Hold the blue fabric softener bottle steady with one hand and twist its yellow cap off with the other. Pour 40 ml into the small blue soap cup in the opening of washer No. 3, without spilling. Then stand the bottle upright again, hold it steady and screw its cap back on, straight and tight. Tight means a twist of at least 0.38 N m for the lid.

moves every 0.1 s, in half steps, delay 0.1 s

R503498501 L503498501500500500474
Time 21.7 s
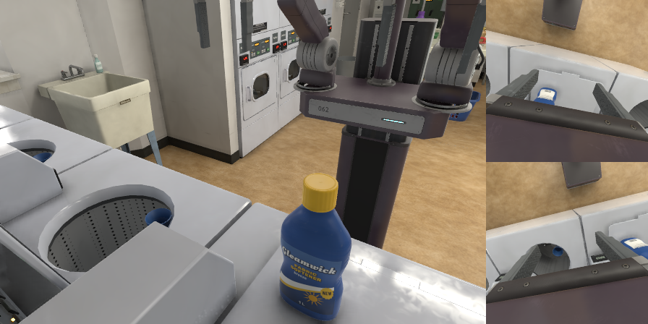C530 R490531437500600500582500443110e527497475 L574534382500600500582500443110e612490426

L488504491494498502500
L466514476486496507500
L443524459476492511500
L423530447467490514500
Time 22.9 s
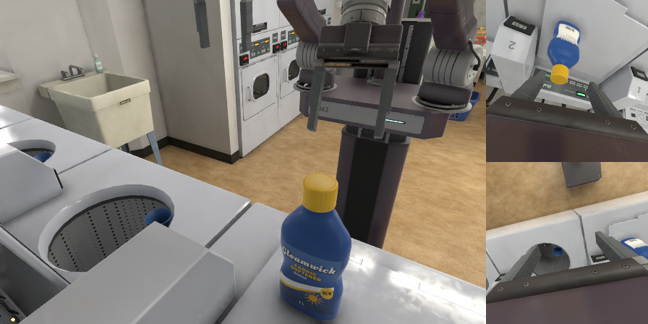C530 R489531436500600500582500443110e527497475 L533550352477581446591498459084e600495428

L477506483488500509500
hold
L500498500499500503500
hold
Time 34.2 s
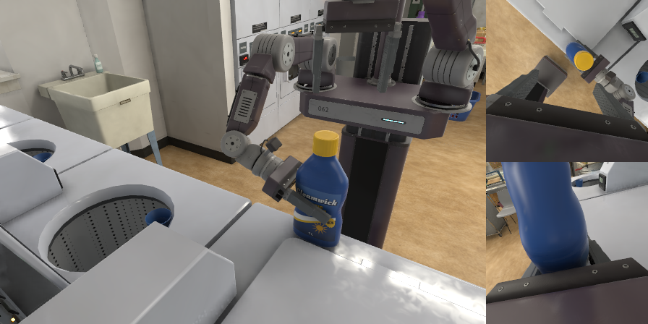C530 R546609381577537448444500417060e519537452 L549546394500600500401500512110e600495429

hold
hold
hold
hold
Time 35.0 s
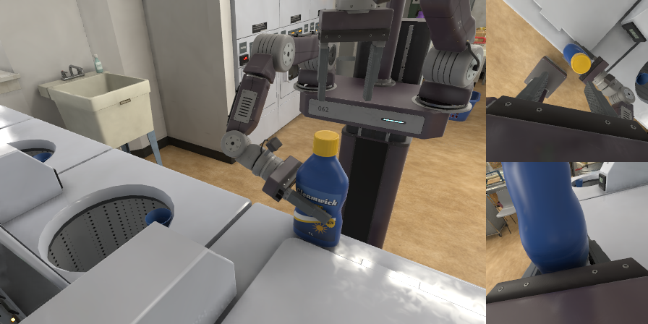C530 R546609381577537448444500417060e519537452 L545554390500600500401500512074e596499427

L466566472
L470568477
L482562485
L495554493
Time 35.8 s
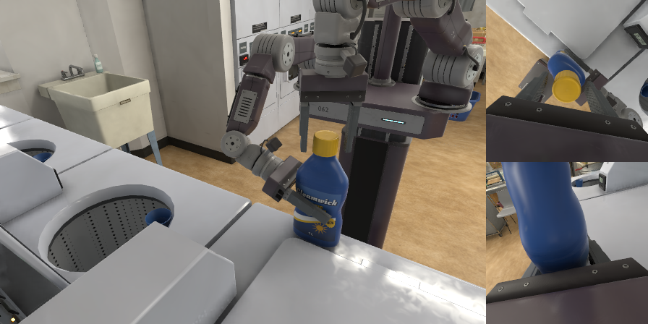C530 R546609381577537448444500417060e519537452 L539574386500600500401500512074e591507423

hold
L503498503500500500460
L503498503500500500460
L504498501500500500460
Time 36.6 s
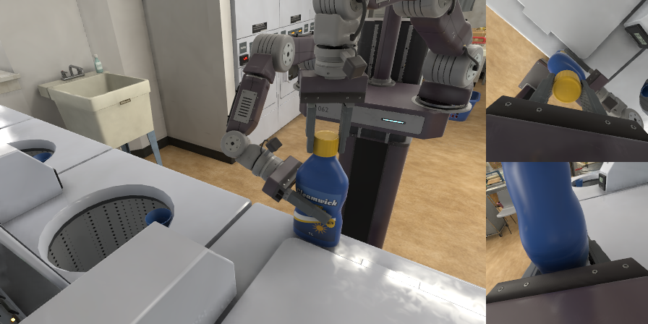C530 R546609381577537448444501417060e519537452 L539574386500600500401500512049e591506423

hold
hold
hold
hold
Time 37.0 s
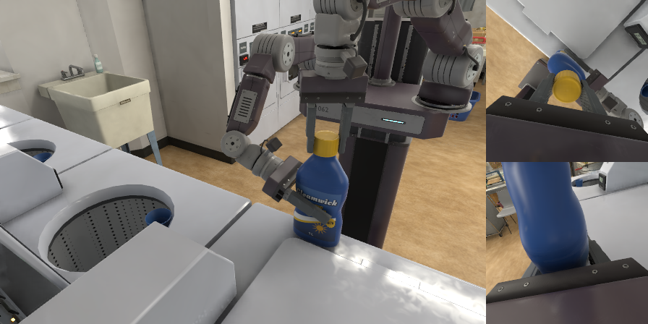C530 R546609381577537448444500417060e519537452 L539574386500600500401500512049e591506423

L503498501500476500500
L503498501500448500500
L503498501498418501500
L503496501498400501500
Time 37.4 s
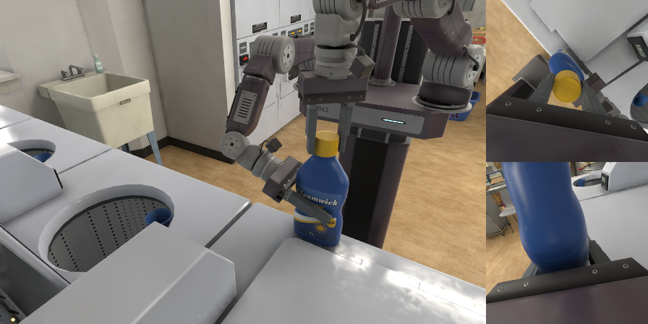C530 R546609381578537450446501416060e519538452 L539574386500600500404500472049e591506423

L502496499500392500500
L502496499500394500500
L503496501498396501500
L503496501498394501500
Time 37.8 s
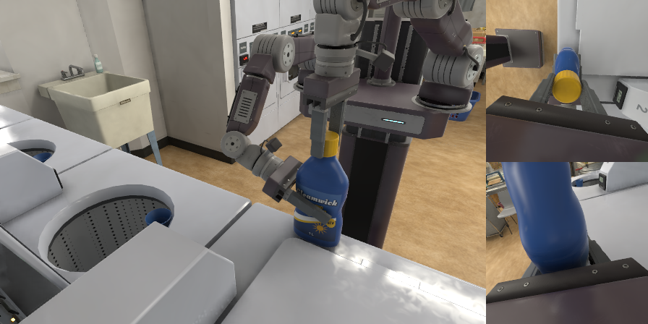C530 R546609381577537448444501417060e519537452 L539573386500600500442500418049e591506423

L502496499498394501500
R503498501499500503500 L502496499500396500500
L502496499500396500500
L502494499498394501500
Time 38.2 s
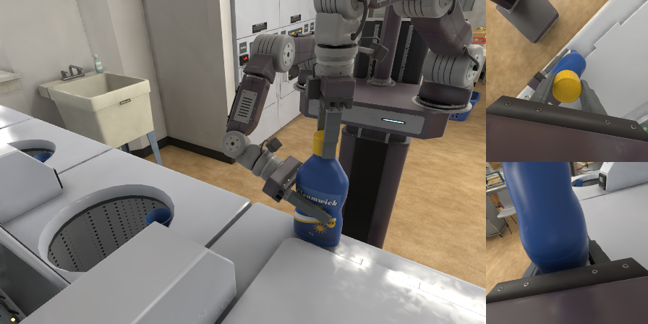C530 R546609381577537449444501417060e519537452 L539573386500600501514501401049e591506423

L503494501498394501500
L503494501498396501500
L502494499500396500500
L502494499500396500500
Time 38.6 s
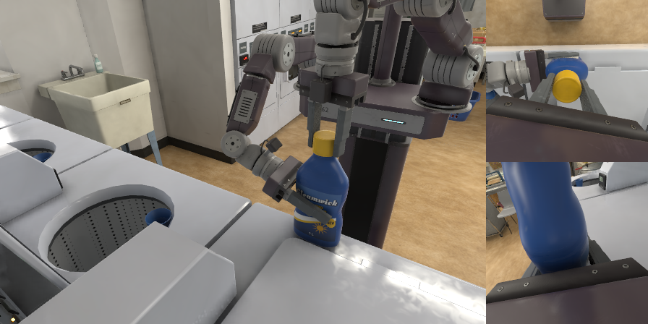C530 R546609381577537449444501417060e519537452 L539573386500600501579500438049e591506423

L503494501498394501500
L503494501498394501500
L503494501498396501500
L502494499500396500500
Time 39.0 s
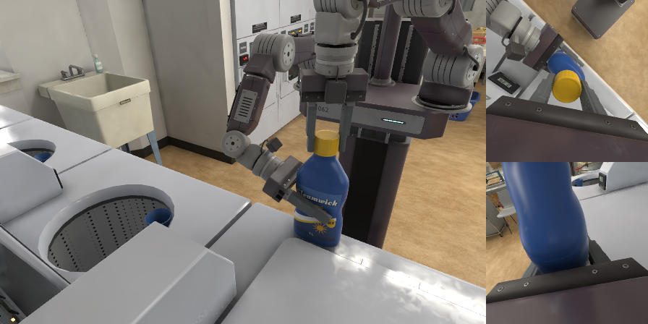C530 R546609381577538449444501417060e519537452 L539573386500600500600500509049e591506423

L502492499500394500500
L502492499498394501500
L503492501498396501500
L503492501498396501500
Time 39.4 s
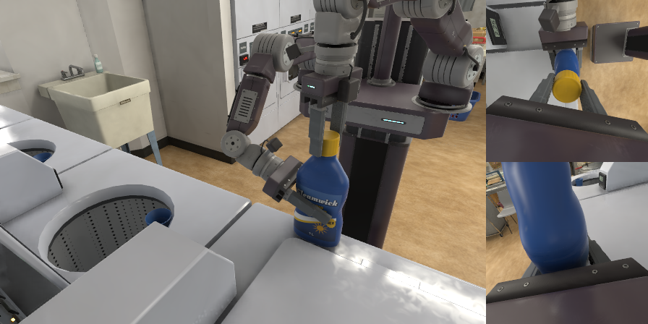C530 R546609381577538449444501417060e519537452 L539573386500600500566500575049e591507423

L503492501498394501500
L503492501498394501500
L503492501498396501500
L503492501500402500500
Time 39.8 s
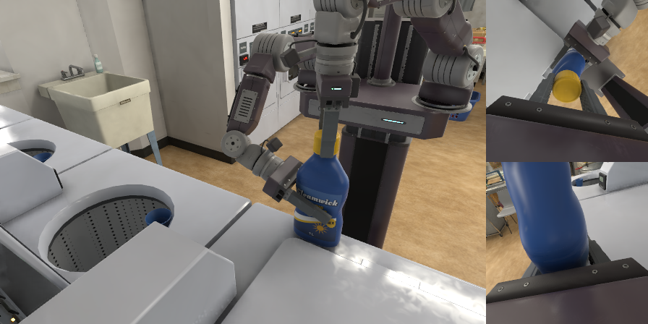C530 R546609381577537449444501417060e519537452 L539572386500600500496500600049e591506423

L503496501500438500500
L504500501500476500500
hold
hold
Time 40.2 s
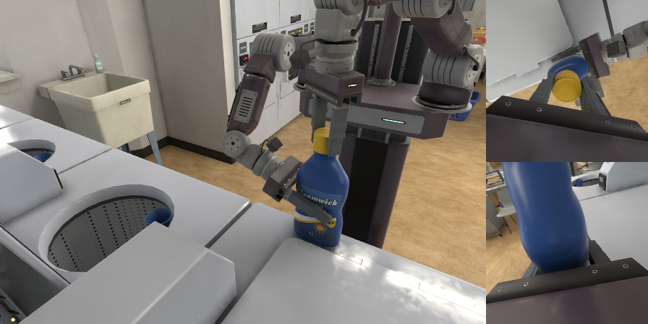C530 R546609381577537448444500417060e519537452 L539572386500600500468500595049e591506423

hold
L503484501
L503466501
L503446501499500503500
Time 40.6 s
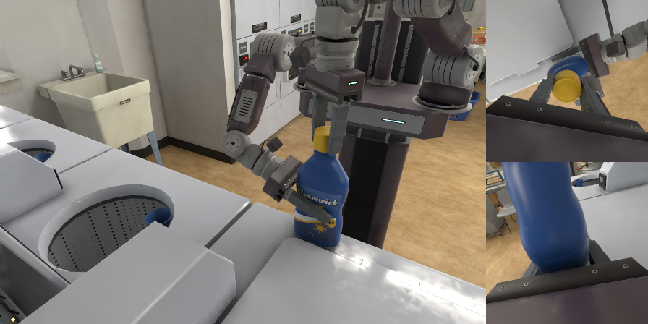C530 R546609381577537448444500417060e519537452 L539567385500600500469500595049e591507423

L503432497498498505500
L503420478492494518500
L499416458488492530500
R503490501 L500418449487490535500
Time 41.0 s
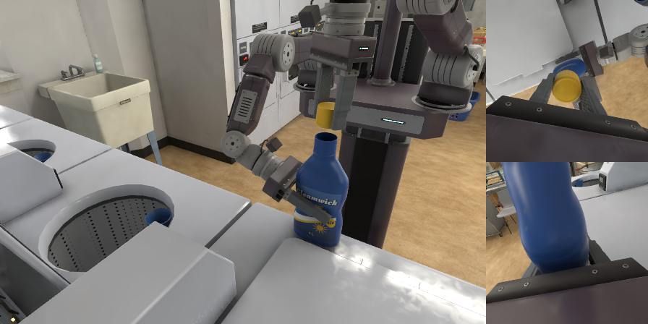C530 R546609381577537448444500417060e519537452 L538553381488599495465501594049e595502423

R503478501502500499500 L501426451486490533500
R502460499502500499500 L500438460488494526500
R501454502 L500450472492496518500
R499464504 L501470485
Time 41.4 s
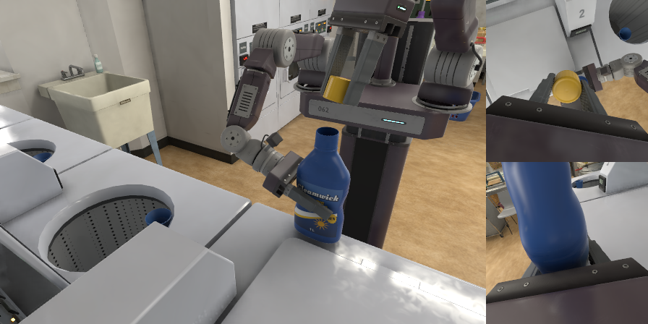C530 R546603381577538449444501417060e520532453 L538539371469594486460501592049e602497422

hold
R501492502
hold
hold
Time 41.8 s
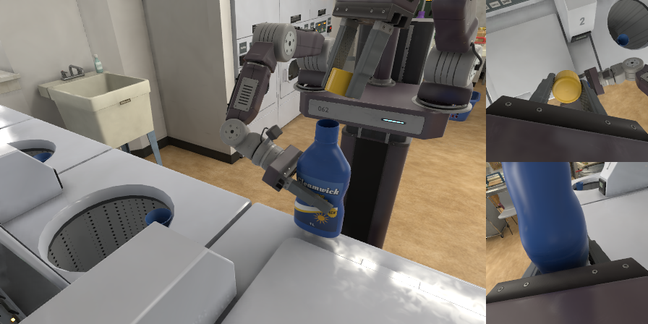C530 R546602381577537449444501417060e520531453 L538539371469594486460501592049e602498422

hold
hold
R501494504 L503498508
hold
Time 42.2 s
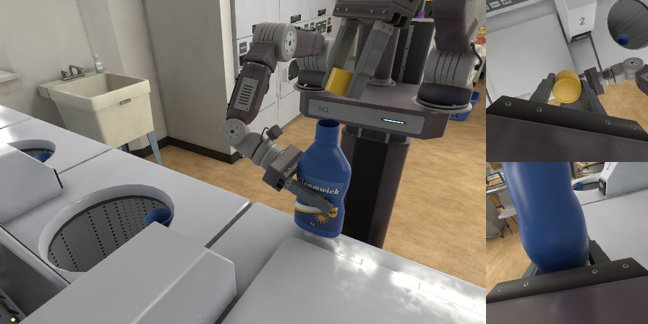C530 R546602381577538449444501417060e520531453 L538539371469594486460501592049e602498422

hold
R501496504
hold
hold
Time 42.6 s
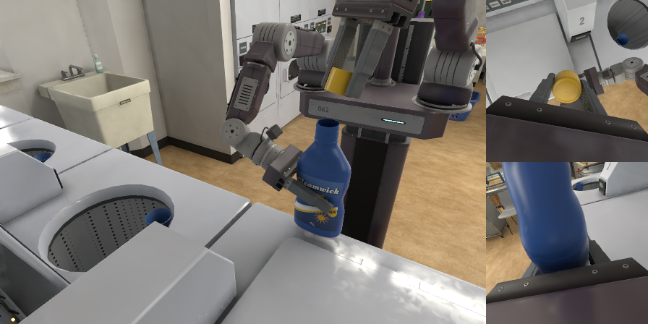C530 R546602381577537449444501417060e520531453 L538539371469594486460501592049e602498422

R484476510499506498500
R464460517497514497500
R436458528497524497500
R414466538497532499500
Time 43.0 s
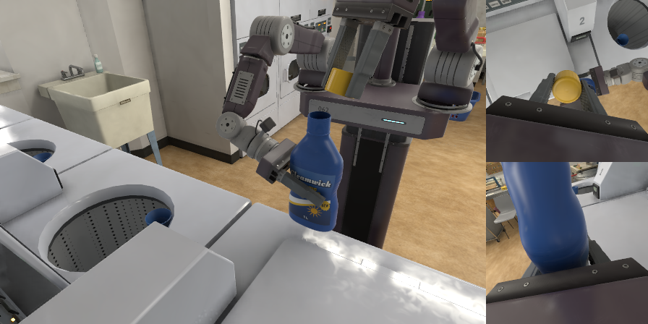C530 R539596384572535441436501423060e517525458 L538539371469594486460501592049e602497422

R397470544500536500500
R391470546500540500500
R390472549500542500500
R389474551503542501500 L505498502
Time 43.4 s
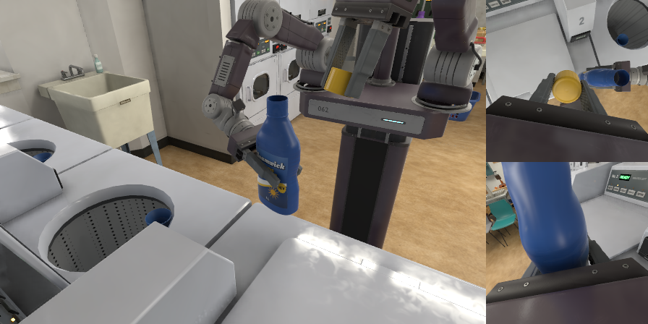C530 R516591393552535422417501444060e511516470 L538539371469594486460501592049e602498422

R389480551505542502500
R393486552510544505500
R406494551522540507500
R420500548531536508500
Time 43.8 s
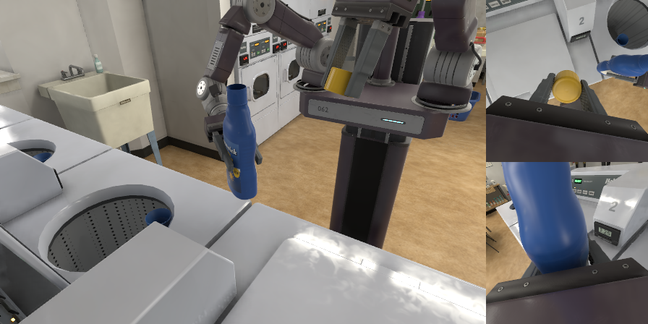C530 R494589404526543413404502472060e510508481 L538539371469594486460501592049e602497422

R433506544537532508500
R443510542541530506500
R449512542541528506500
R453514541540528505500
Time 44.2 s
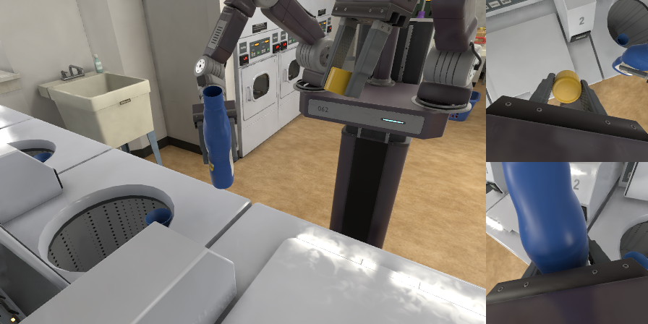C530 R481592413506566425400502494060e515500485 L538539371469594486460501592049e602498422

R458516541540530500500
R461516544540530498500
R465518545540530498500
R467522544539532496500
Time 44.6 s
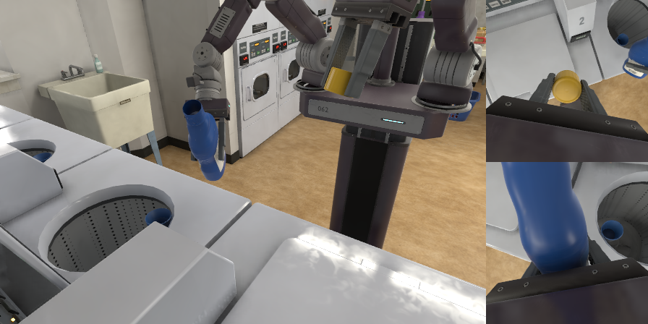C530 R472597422494585447401503515060e518498484 L538539371469594486460501592049e602498422

R469524543536534493500
R473526544533536492500
R473526544530538493500
R474526539525538493500
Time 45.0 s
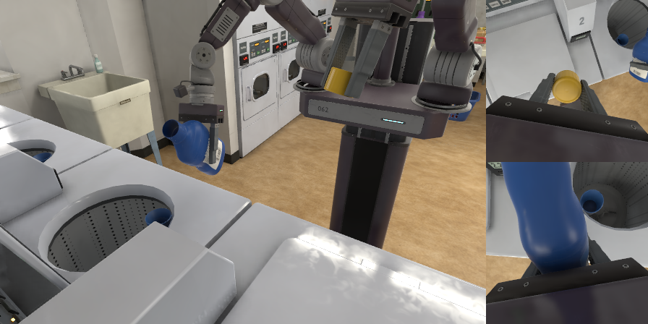C530 R465604432490596473410503544060e517502480 L538539371469594486460501592049e602497422

R478524534519536493500
R482522528511532496500
R486516520506526498500
R490510514504518499500
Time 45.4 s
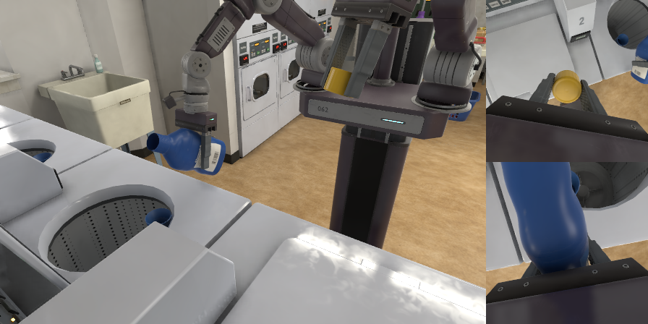C530 R461610437489598482422502562060e513506478 L538539371469594486460501592049e602497422

R496502508503510501500
R501496504503504501500
hold
hold
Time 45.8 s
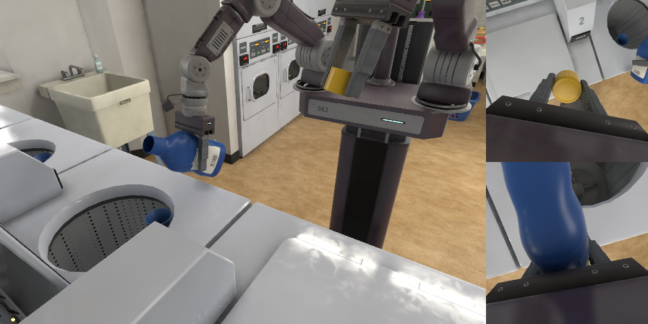C530 R461611438488598484424501564060e513507478 L538539371469594486460501592049e602497422

hold
hold
hold
R504494501501500497500
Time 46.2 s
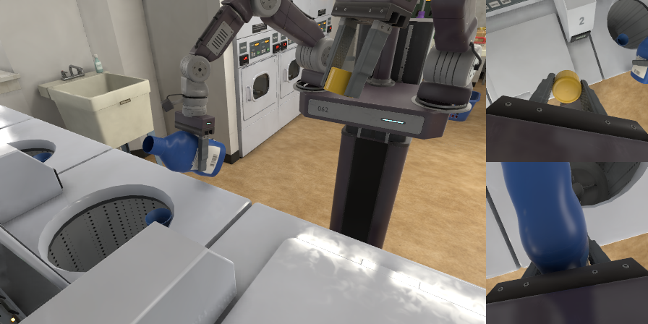C530 R460611438488598484424501564060e513507478 L538539371469594486460501592049e602497422

hold
R504492501
hold
hold
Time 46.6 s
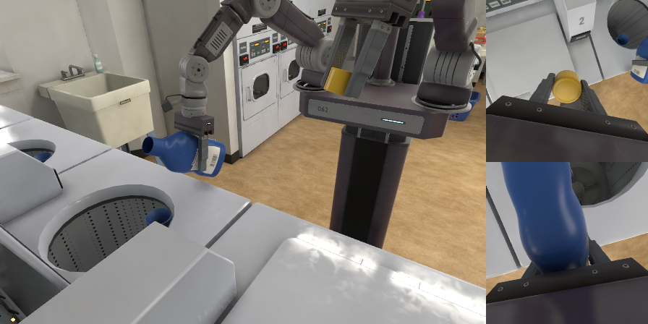C530 R461611438489598484424502564060e512507478 L538539371469594486460501592049e602497422

hold
R508502505505500496500
R510512511511500494500
R513518512514500491500
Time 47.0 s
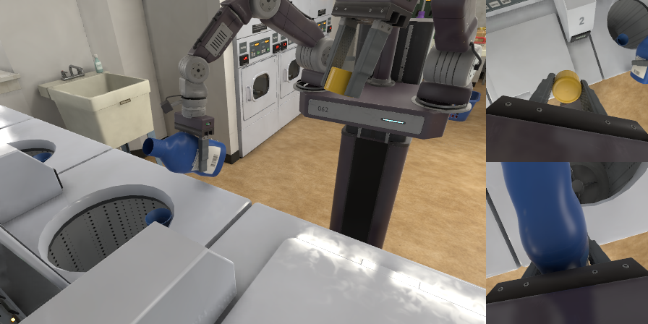C530 R461613439491599487424502564060e512509477 L538539371469594486460501592049e602497422

R514520514515500488500
R514520514516498486500
R513520512516500486500
R512516509517500488500
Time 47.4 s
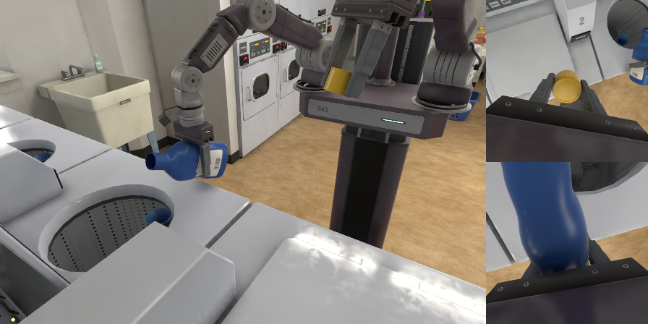C530 R464619441503600500424502565060e508517473 L538539371469594486460501592049e602497422

R511510507514500491500
R509508507512498491500
R508506505510500492500
R508504505508500493500
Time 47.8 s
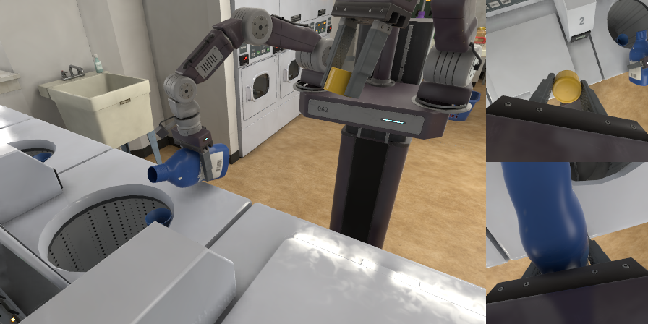C530 R465622442508599508423502564060e506525470 L538539371469594486460501592049e602497422

R506500504505500496500
R505496502505500496500
R505494502
R505494502504500499500
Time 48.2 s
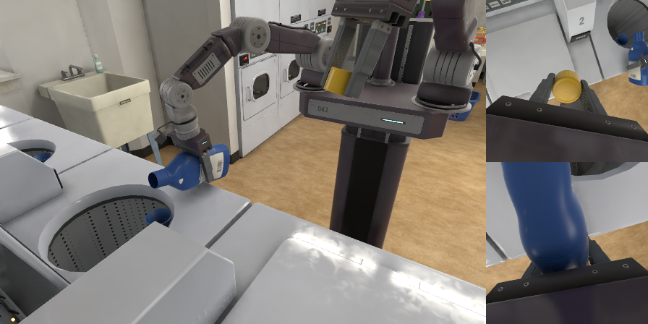C530 R465623443512599511424502564060e505529469 L538539371469594486460501592049e602497422

hold
R505492502502500499500
hold
hold
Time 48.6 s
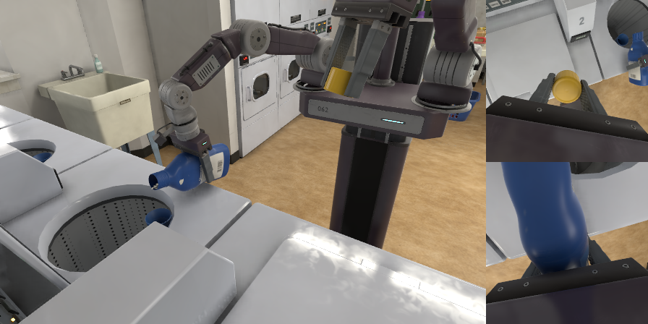C530 R465623443512598513424501564060e505530469 L538539371469594486460501592049e602497422

hold
hold
R504494501501500497500
R505494502505500496500
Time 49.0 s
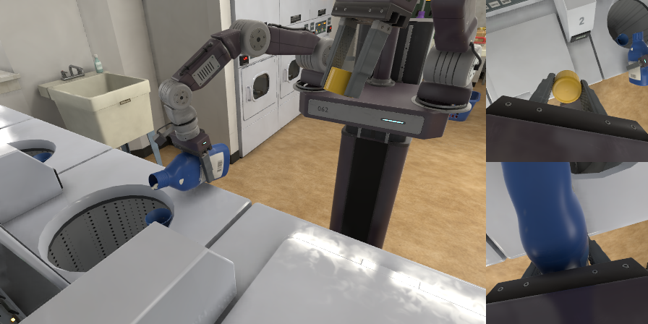C530 R465623443513598513424502564060e505531469 L538539371469594486460501592049e602497422

hold
hold
hold
hold
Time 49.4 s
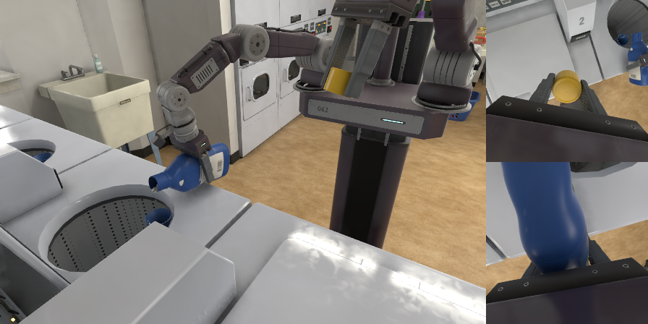C530 R465623443514598515424501565060e504533468 L538539371469594486460501592049e602497422

hold
R506496504
R508498505502500499500
hold
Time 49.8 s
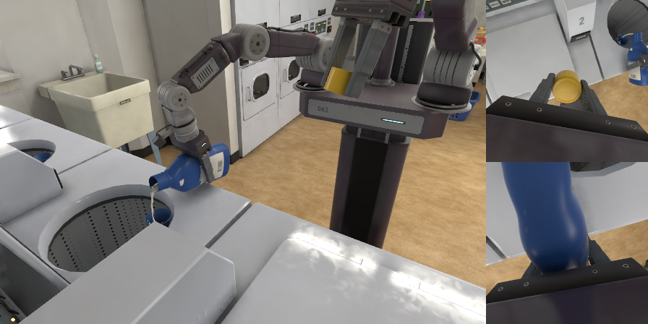C530 R466624444514598515424501565060e504533468 L538539371469594486460501592049e602497422

R505494502
hold
hold
hold
